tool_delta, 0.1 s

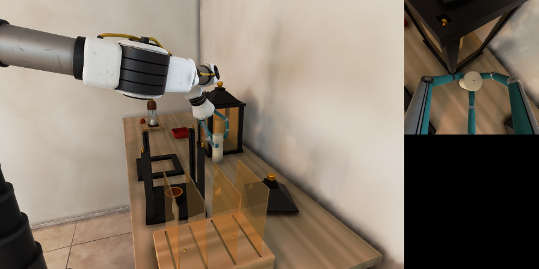R 63 366 909, 37 87 33, 66 1 -75, 44, tips 0 -29 199, 24 14 199, -25 15 199. Camera 1250, 0 35 94, 100 1 0

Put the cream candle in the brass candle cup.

R500500500500500500481t500532489i462478483m539477483
